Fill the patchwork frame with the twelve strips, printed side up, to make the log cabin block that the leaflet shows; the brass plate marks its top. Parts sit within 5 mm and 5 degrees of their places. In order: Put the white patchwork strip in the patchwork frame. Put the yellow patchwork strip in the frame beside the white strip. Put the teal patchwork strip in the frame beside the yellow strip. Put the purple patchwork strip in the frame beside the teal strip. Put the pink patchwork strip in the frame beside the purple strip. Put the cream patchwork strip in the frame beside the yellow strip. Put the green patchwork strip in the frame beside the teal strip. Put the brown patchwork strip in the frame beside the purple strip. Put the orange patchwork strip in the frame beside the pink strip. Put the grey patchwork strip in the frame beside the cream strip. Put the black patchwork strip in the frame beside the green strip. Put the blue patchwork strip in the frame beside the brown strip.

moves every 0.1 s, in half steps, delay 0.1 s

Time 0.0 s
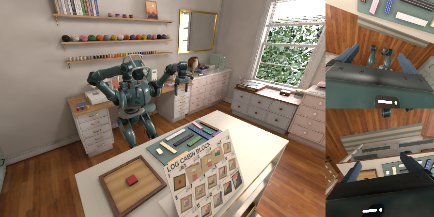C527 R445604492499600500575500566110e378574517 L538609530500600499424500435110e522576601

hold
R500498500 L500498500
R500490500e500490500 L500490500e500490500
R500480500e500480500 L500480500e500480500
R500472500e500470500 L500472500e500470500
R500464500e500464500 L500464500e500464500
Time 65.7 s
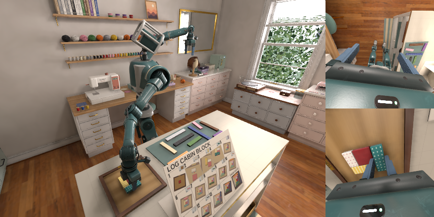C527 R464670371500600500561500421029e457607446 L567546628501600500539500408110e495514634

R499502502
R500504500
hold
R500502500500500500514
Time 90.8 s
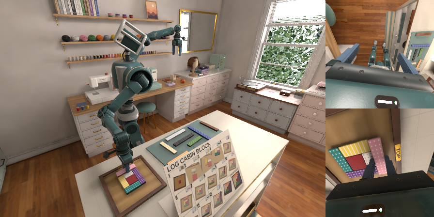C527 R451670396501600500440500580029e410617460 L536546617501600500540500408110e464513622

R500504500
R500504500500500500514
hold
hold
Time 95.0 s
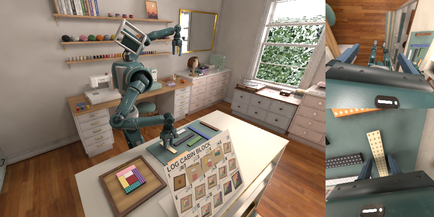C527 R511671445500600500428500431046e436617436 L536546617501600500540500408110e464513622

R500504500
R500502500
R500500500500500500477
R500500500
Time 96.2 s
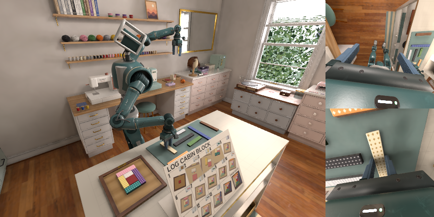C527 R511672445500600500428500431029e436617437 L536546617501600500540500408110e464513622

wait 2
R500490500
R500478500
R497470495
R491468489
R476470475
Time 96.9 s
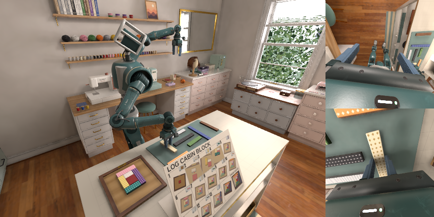C527 R510667444500600500428500431029e435616436 L536546617501600500540500408110e464513622

R461476460500502500500
R444484439e442492530
R428490422500504500500e436500545
R415496410500506500500e437506555
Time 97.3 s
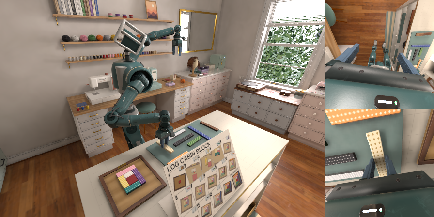C527 R501663434500600500427500431029e424613441 L536546617501600500540500408110e464514622

R408498404e449502550
R407502402499504502500e463506544
R408502402499506502500e473502530
R408502402e486504521
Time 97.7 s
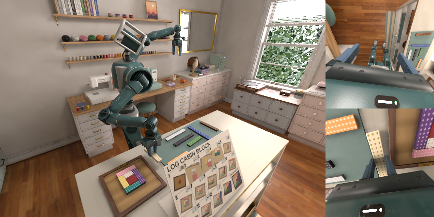C527 R481662413500600501425501434029e415614450 L536547617501600500540500408110e464514622

R408502402499504502500e490494508
R408502402499506502500e495490495
R410500403e505496489
R418502411498504499500e509492484
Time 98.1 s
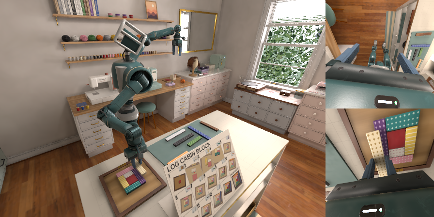C527 R464662395500600501423501437029e413613451 L536547617501600500540500408110e464514622

R432502423e514494479
R448502440498502501500e518502480
R462504458499502502500e515502483
R476506473
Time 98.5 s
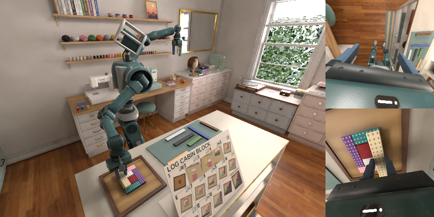C527 R448663378501600500421501439029e417612446 L536546617501600500540500408110e464514622

R486504482
R494504490
hold
R500504500
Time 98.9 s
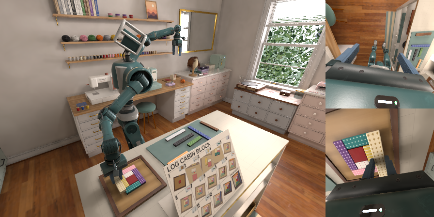C527 R445663375500600500421500439029e417612445 L536546617501600500540500408110e464514622

hold
hold
hold
hold
R498506499
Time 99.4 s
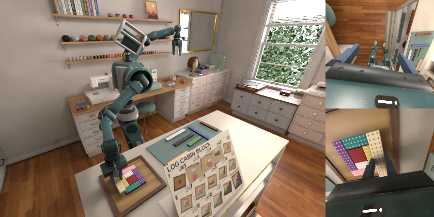C527 R445664375500600500421500439029e417612445 L536546617501600500540500408110e464514622

R494514498
R494518498
R498518499498500499500
R500516500
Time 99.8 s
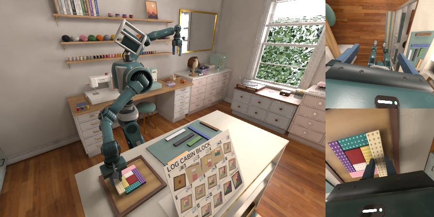C527 R444667374500600500421500439029e418613446 L536546617501600500540500408110e464514622

R500514500
R502510501
R504508501
R504504501
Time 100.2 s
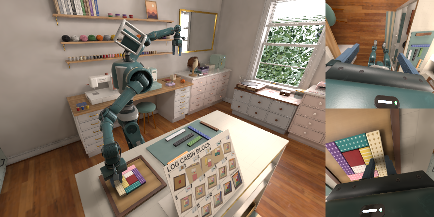C527 R444670374500600499421500439029e418613446 L536546617501600500540500408110e464514622

R501502502
R500502500
R500504500
R502504501
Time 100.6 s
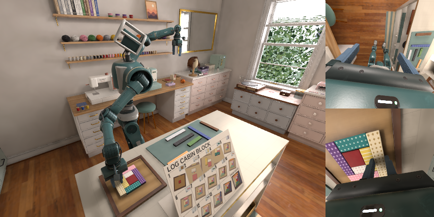C527 R445670375500600499421500439029e418614446 L536546617501600500540500408110e464514622

R500504500500500500514
hold
hold
hold
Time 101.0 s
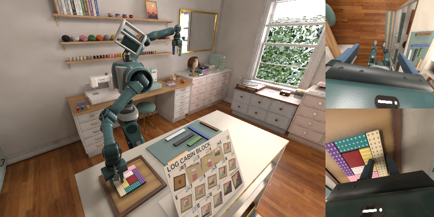C527 R444671374500600499421500439042e418614446 L536546617501600500540500408110e464514622

hold
hold
R503492503
R507484504502498501503
R517476513500492500500
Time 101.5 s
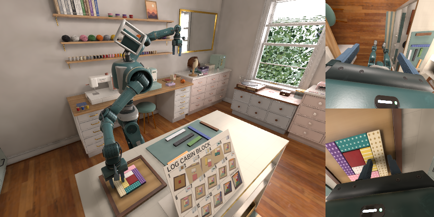C527 R445669375500600500421500438043e418613446 L536547617501600500540500408110e464514622

R534474526500486500500e495504509
R558476545500476500500e498512514
R579480559500468500500e500514515
R591488570502462501500e503514511
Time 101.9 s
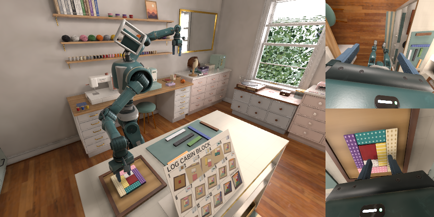C527 R457664384500600499433499426045e417615449 L536546617501600500540500408110e464514622

R600492575502460501500e509514505
R603496578502458499500e517514498
R603498578501458498500e523516492
R603500578501458498500e531516486
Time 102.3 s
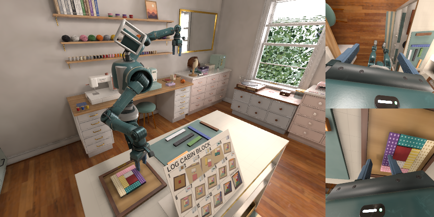C527 R478663400500600499458499409045e420618449 L536546617501600500540500408110e464514622

R601500577502458501500e539514479
R603500578502458501500e549514474
R601500577502458499500e555514472
R601500577501458498500e562512469
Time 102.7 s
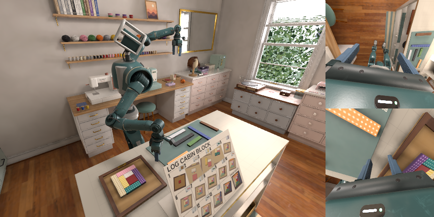C527 R500663417500600500488500401045e430621443 L536547617501600500540500408110e464514622

R603498578501458498500e570494457
R603500578501458498500e579482447
R601500577502458501500
R601500577502458501500e602476453
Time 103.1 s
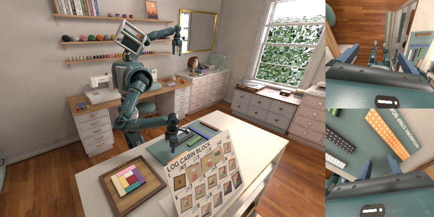C527 R521663434500600500519500402045e447619433 L536546617501600500540500408110e464514622

R601498577502458499500e609468459
R601500579502458499500
R601500579501458498500
R593500571501462498500
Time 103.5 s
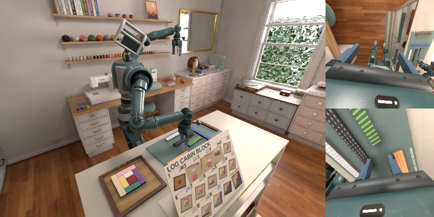C527 R543663450499600499548500412045e472613427 L536546617501600500540500408110e464513622

R579500559502468499500
R560500545502476499500
R544498535502482499500
R529498522502488499500
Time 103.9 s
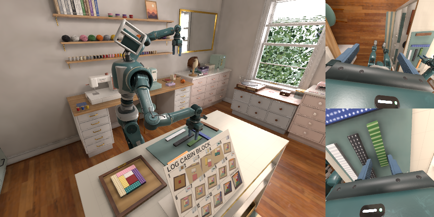C527 R556663460499600500564500423045e488610429 L536546617501600500540500408110e464513622

R519500514501494498500
R508502508501496498500
R503500503
R502500501
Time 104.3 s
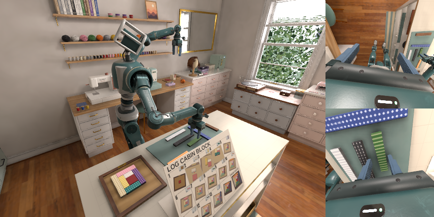C527 R559663462500600500567500426045e491610430 L536546617501600500540500408110e464513622

hold
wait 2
R499512496500502500500
R498524491
R500530492e494516507
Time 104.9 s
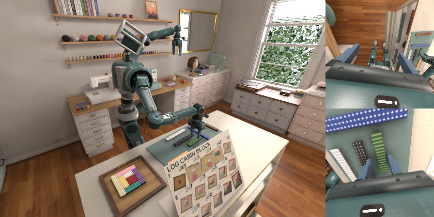C527 R559664461500600500566500425045e490611430 L536546617501600500540500408110e464514622

R501530496
R500524500
R500518500500502500500
R500512500
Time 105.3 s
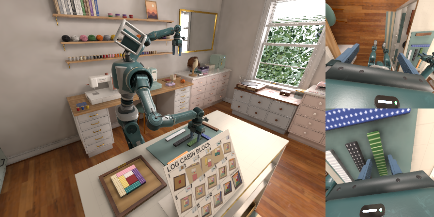C527 R559670460500600500566500425045e489613431 L536546617501600500540500408110e464514622

R500508500
R500504500
R500502500
R500500500500500500478
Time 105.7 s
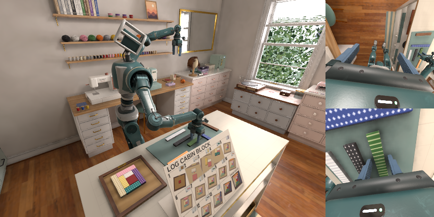C527 R559672460500600500566500424045e489614432 L536546617501600500540500408110e464514622

hold
R500502500
hold
hold
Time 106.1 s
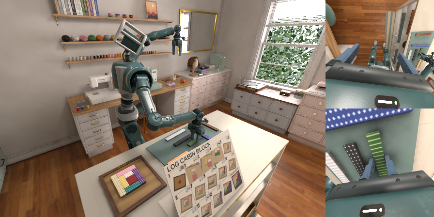C527 R559672460500600500566500424029e489614432 L536546617501600500540500408110e464514622

hold
R500502500500500500493
R500502500500500500504
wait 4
R500490500
R499480498
R497470495
R490468491
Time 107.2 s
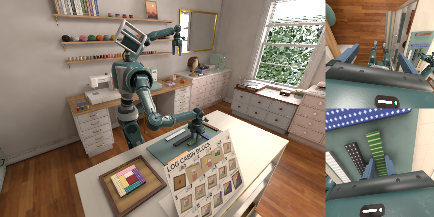C527 R559669460500600500565500424029e489612431 L536547617501600500540500408110e464514622

R479472478
R465478461e458488478
R447484442e434494478
R431490427499502502500e414500481
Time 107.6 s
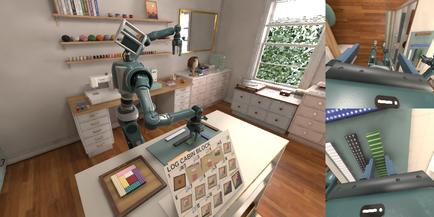C527 R553663454501600500566500425029e480610426 L536547617501600500540500408110e464514622

R420496414499504502500e400504487
R415500408e395506496
R412502405
R411502407498502501500
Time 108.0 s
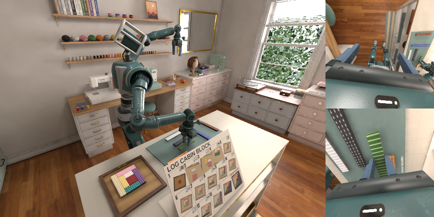C527 R536662437500600501565501424029e459610425 L536546617501600500540500408110e464514622

R411500407
R411500407500502500500e417504523
R413502408500502500500e427514532
R411504407e438510529
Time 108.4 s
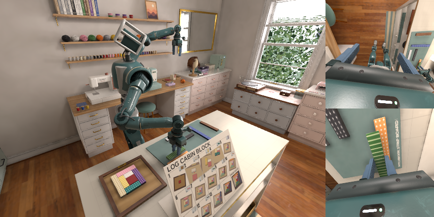C527 R517662417501600501564500423029e441610429 L536547617501600500540500408110e464513622

R411502409499502502500e451510528
R413502410e459504522
R413502410498502501500e470506519
R413502410498502501500e478502513
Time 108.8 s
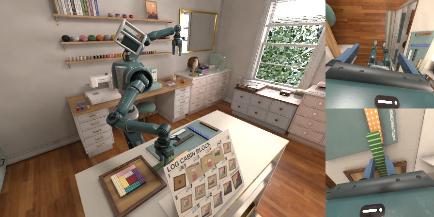C527 R501662400500600501563500422029e433611433 L536546617501600500540500408110e464513622

R413502410500502500500e484492504
R413500410500502500500e496496501
R423500419e505498497
R436502431499502502500e507490489
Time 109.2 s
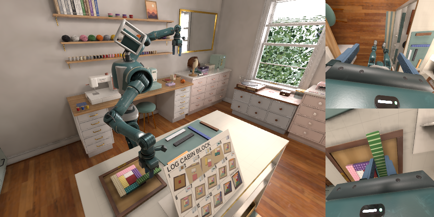C527 R480662378501600501562500421029e430611435 L536546617501600500540500408110e464513622

R453504446e506486487
R465504461e508496492
R478504475e511504499
R489504487e510508501
